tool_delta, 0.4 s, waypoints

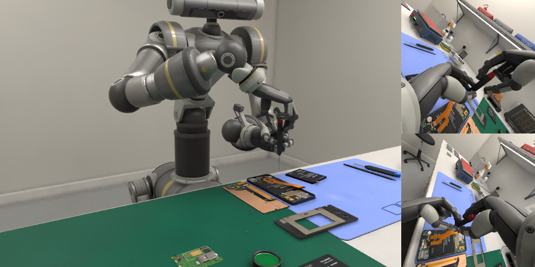R 184 156 724, 12 99 -3, 99 -12 -3, 18, tips 13 24 105, 20 54 106, 5 54 105, -8 33 56, -18 33 50. L 191 191 731, -3 0 -100, -100 0 3, 6, tips 13 -28 104, 21 -46 106, 6 -47 105, -9 -36 47, -18 -35 43. Camera 298, 0 23 97, 100 0 0

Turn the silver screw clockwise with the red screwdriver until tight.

R501503499510500500487t500507500i500491500m500492500r500500500l500500500 L500500499500500500494t504482493i497510496m499509496r501501501l501501501
